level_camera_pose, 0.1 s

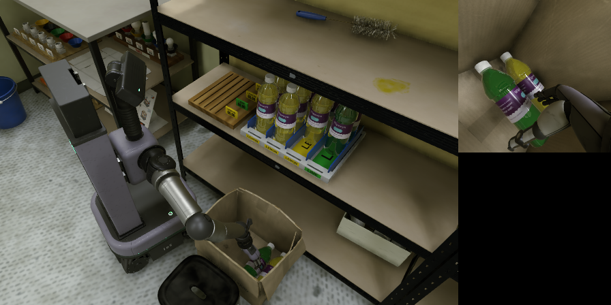R 92 1390 636, -17 98 13, 75 21 -63, 81, tips 13 -8 104, 18 86 105, 3 88 105, -11 88 103. Base. Camera 1521, 0 74 67, 100 0 0
R523847409483598513575521437081t500500500i500500500m500500500r500500500 B500500500

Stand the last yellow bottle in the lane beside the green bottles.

R523849409483598513575521437081t500500501m500499500
